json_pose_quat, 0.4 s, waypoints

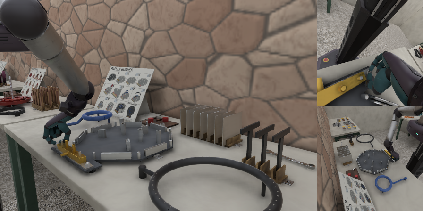R 185 -47 844, 0 0 -100, -84 53 0, 2, tips 17 34 106, 18 57 108, 7 45 63, -10 43 56, -22 42 51. Base. Camera 157 -1024 1189, 41 89 -22, 91 -42 -2
{"arm": {"position": [0.185, -0.047, 0.844], "rotation": [0.000, 0.482, -0.876, -0.001], "gripper": 0.002, "thumb": [0.017, 0.034, 0.106], "index": [0.018, 0.057, 0.108], "middle": [0.007, 0.045, 0.063], "ring": [-0.010, 0.043, 0.056], "little": [-0.022, 0.042, 0.051]}, "base": [0.000, 0.000, 0.000]}

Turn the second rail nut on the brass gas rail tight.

{"arm": {"position": [0.184, -0.049, 0.844], "rotation": [0.000, 0.484, -0.875, -0.001], "gripper": 0.011, "thumb": [0.016, 0.028, 0.107], "index": [0.017, 0.063, 0.108], "little": [-0.021, 0.041, 0.051]}}
